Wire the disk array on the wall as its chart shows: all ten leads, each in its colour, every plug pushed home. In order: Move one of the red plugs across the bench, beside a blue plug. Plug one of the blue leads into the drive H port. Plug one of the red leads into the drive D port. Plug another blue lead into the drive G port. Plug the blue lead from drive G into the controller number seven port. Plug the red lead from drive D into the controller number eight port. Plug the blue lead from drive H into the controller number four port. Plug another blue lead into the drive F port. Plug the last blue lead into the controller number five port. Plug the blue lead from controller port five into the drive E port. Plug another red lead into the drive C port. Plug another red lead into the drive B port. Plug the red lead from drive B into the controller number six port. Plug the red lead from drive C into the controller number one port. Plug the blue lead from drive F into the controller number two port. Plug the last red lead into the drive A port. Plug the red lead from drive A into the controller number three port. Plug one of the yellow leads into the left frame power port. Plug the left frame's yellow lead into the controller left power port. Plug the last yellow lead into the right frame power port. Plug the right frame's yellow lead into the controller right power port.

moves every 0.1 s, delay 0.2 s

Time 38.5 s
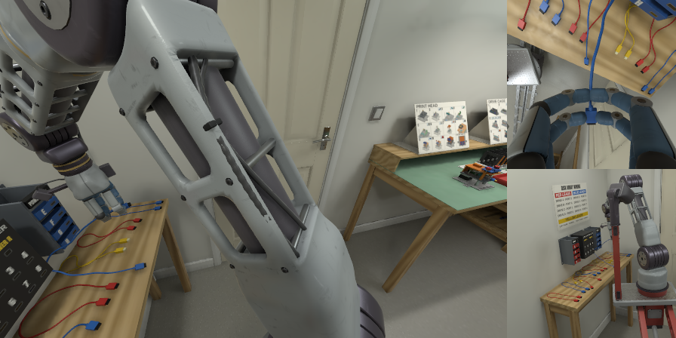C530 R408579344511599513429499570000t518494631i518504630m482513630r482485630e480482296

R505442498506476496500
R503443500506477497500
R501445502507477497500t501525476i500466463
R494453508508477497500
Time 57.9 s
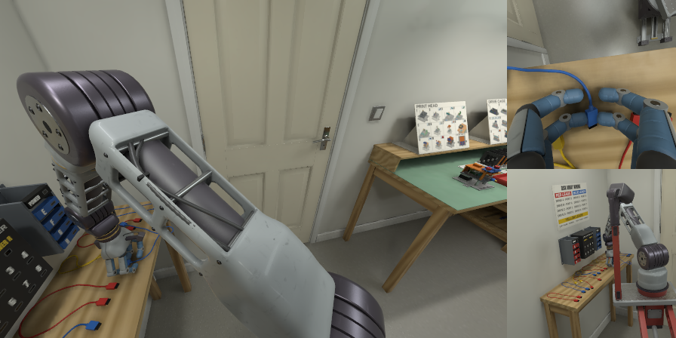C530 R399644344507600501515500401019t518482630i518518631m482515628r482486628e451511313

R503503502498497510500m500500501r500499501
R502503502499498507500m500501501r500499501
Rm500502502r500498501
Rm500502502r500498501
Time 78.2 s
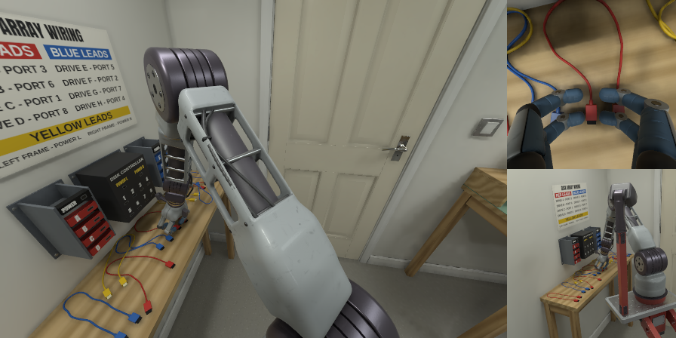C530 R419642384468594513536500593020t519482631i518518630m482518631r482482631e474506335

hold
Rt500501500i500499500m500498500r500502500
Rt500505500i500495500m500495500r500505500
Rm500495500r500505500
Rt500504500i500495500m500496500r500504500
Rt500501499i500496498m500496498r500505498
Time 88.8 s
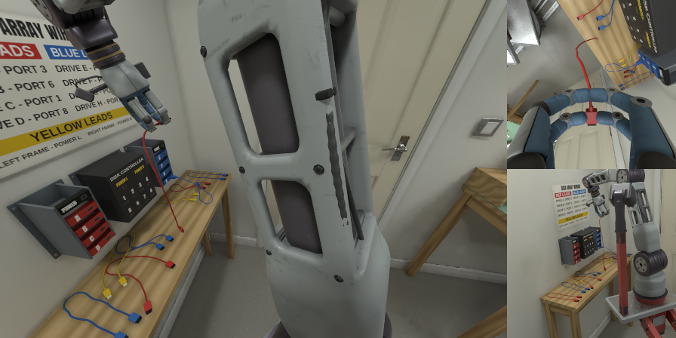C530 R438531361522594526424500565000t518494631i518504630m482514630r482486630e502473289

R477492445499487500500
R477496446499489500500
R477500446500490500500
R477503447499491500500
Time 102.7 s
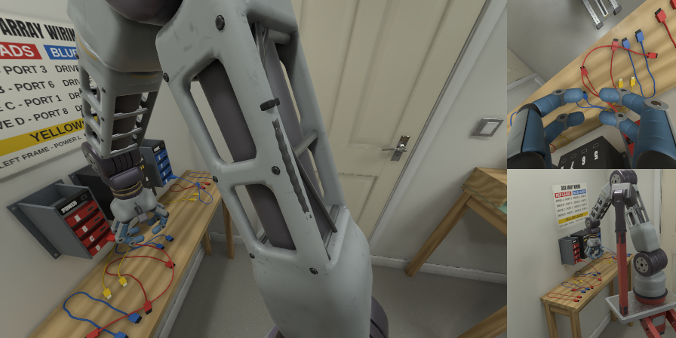C530 R429600340497600503418500442020t519482631i518518631m482518631r482482630e492478297

R515508517494547499500
R513510518494547500500
R512511519494547501500
R508513518494547502500
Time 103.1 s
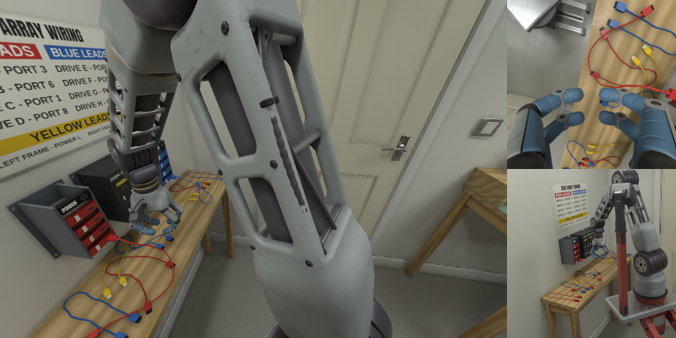C530 R436603346499600496400499506020t519482631i518518631m482518631r482482630e492479303

R504516518493547504500
R499520516492546506500
R497522515493546508500
R496524514494545509500
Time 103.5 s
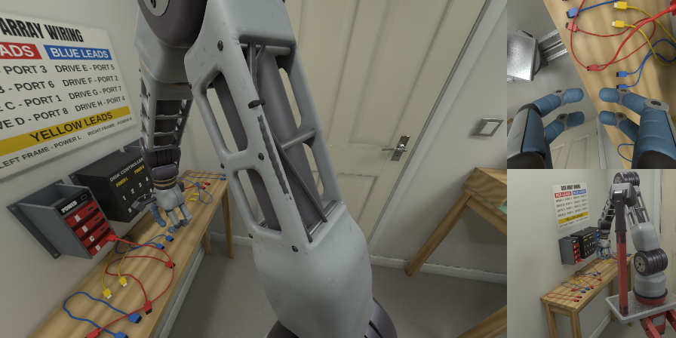C530 R438610354488599489432500573020t519482631i518518631m482518631r482482630e492482311

R495524514496544510500
R494525512498540511500
R492523510499536511500
R492521508500528509500
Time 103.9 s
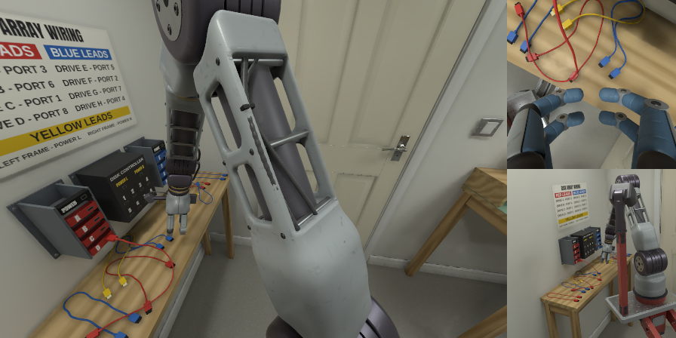C530 R436619359471596494481501598020t519482631i518518631m482518631r482482630e491485317

R492519505501520507500
R492518501502515505500
R490519499501512504500
R489521496501509503500
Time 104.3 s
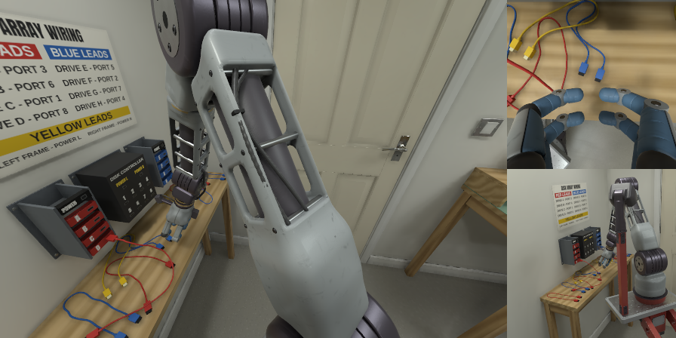C530 R433628362460591507518501598020t519482631i518518631m482518631r482482630e487489321

R490518496
R493513495
R496507497
R498502499
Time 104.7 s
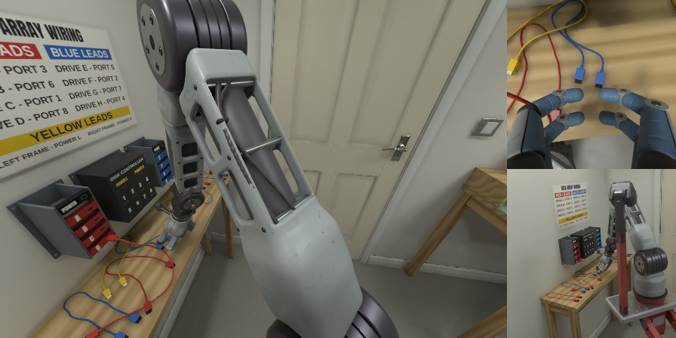C530 R429635361458590512528500596020t519482631i518518631m482518631r482482630e481493323

hold
hold
hold
R493501500500500502500
R485502499501500503500
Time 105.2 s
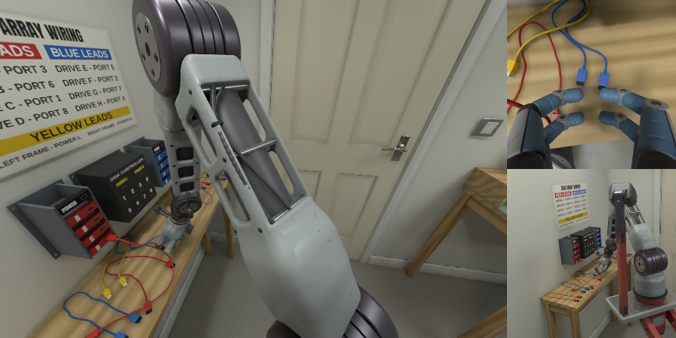C530 R428636360458590512528500596020t519482631i518518631m482518631r482482630e480494324

R473505498501500505500
R465507498502499507500
R467509500502499506500
R476509501501499505500
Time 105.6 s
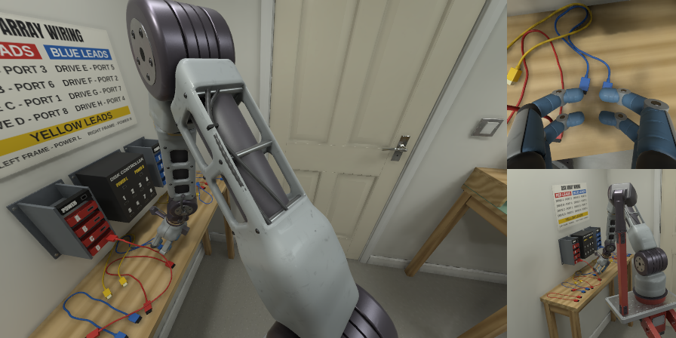C530 R420638360453588513528501596020t519482631i518518631m482518631r482482630e475497324

R486508502
R493506502
R498503501
hold
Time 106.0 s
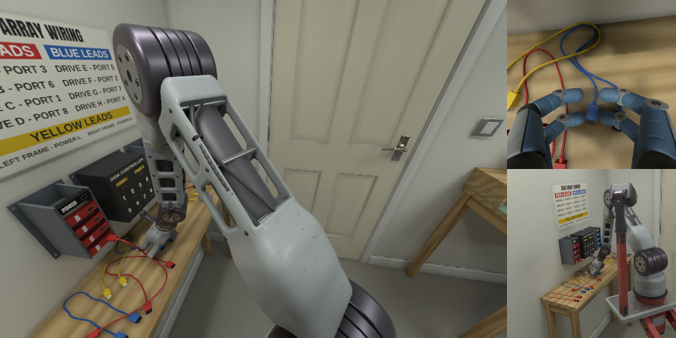C530 R411641360449585514527501596020t519482631i518518631m482518631r482482630e470501326

hold
Rt500502500i500498500m500498500r500501500
Rt500505500i500495500m500495500r500505500
Ri500495500
Rt500503500i500496500m500496500r500505500
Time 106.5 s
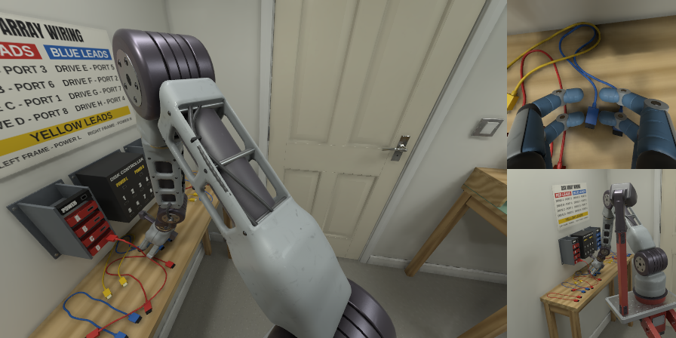C530 R411642361448585514527501596017t519484631i518517631m482517631r482482630e470502326

Rt500502498i500495498m500495498r500505498
Rt500509494i500485491m500484490r500515491
R500500500t500515490i500477484m500474482r500524483
R503497503t500513491i500481486m500474481r500525482
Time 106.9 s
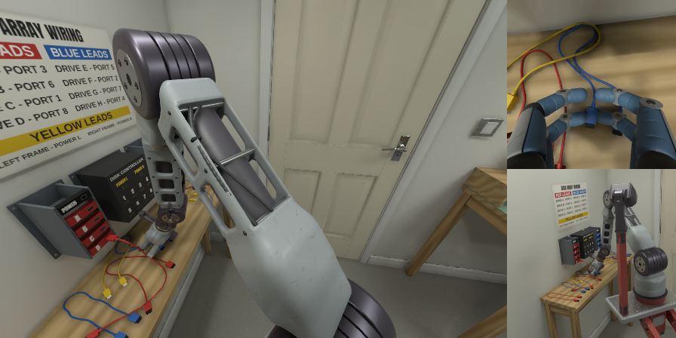C530 R411642361448585514527501596006t519489630i518511629m482514631r482486630e470502326

R507494506501499499500t500495504i500507505m500498500r500503501
R514491512500497497500
R520490517499495495500i500507504
R524492521499494494500r500504498
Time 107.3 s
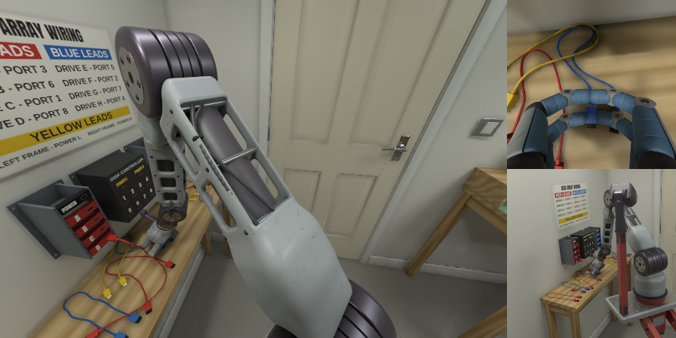C530 R413640362449585514526500597000t519492628i518506628m482513631r482486631e473500326

R524497521499494492500
R522501519498495490500m500497499
R518502517498496489500r500504498
R515505513498496488500m500496498
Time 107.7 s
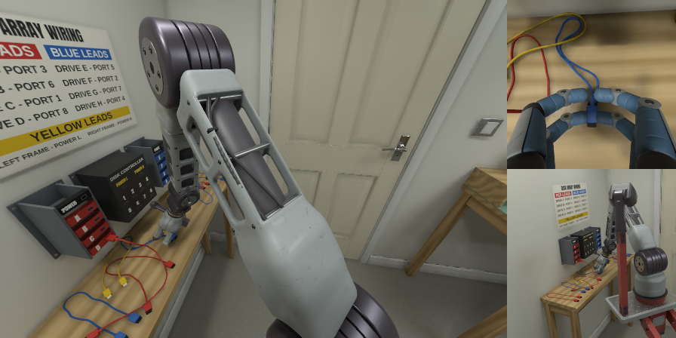C530 R422638370457590508518500598007t519488631i518512631m482514632r482487632e479499330

R513507511498496487500r500504498
R511509510498497486500r500504497
R509510509499498486500m500495497r500505497
R506511506499499488500
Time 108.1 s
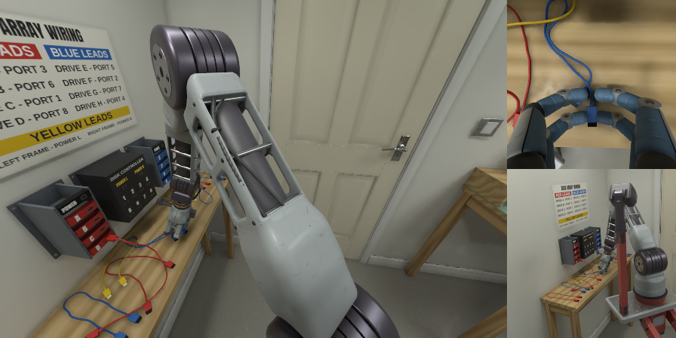C530 R429640375472596503512500599008t519488631i518512631m482514632r482487632e478501333

R503509503500499491500m500494497
R501506501500500495500
Rm500494497r500506497
R500503500500500499500r500507497
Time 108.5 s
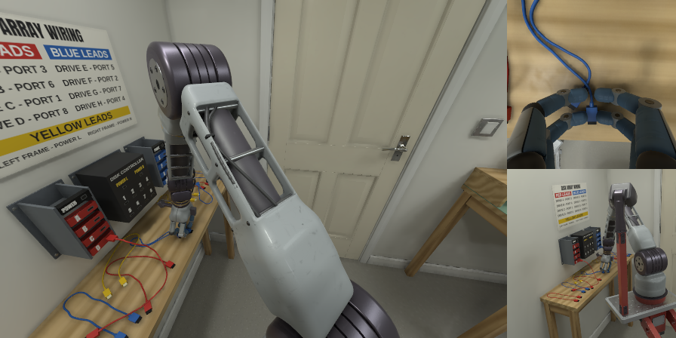C530 R431643378487599502510500599008t519488631i518512631m482513631r482486631e475505334

hold
Rm500494497r500508497
Rm500493497
hold
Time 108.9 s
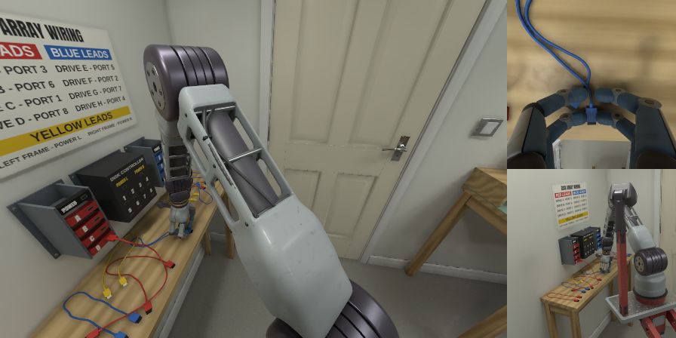C530 R431644378488599502511499599008t519488631i518512631m482513631r482486630e474505334

Rr500509497
hold
R500500500500500500500m500492497r500510497
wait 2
Rr500510496
R500500500500500500500m500491496
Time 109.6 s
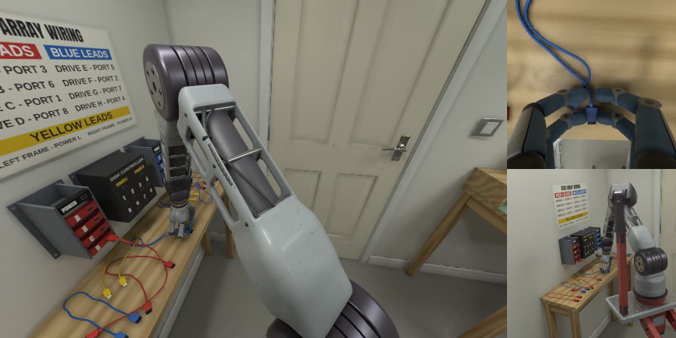C530 R431643378489599502511499599008t519488631i518512631m482514631r482487631e474505334

hold
Rm500490496r500510495
Rm500490495r500511495
R500500500
Rm500489494r500511494
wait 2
R500502500t500499500i500501500
R500503499t500496500i500504500m500493494r500507494
R500503499t500494500i500506500m500495494r500504494
R500503499499499499500m500496494r500503494
